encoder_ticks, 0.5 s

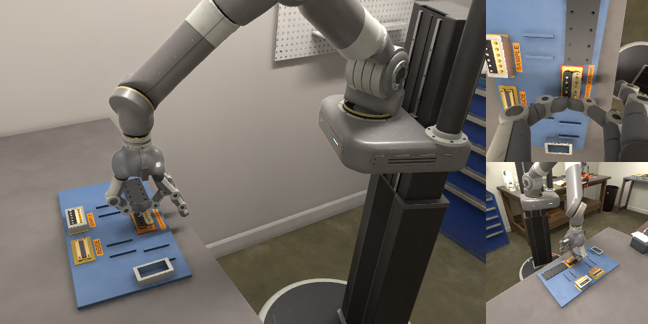R joints -36 48 -33 100 25 48 133, 625 111 937, 4 1 -100, -95 -30 -4, 0, tips 0 -11 158, 30 95 176, 0 9 160, -30 97 176. Torso joints 855. Base. Camera 514 966 1566, -13 -85 -51, -99 12 4
1637,2595,1669,3180,2337,2597,3560,0,0,-11,158,30,95,176,0,9,160,-30,97,176,855,0,0,2048

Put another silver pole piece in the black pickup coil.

1639,2602,1674,3178,2345,2591,3559,0,0,1,150,30,95,176,0,-10,148,-30,95,176,855,0,0,2048
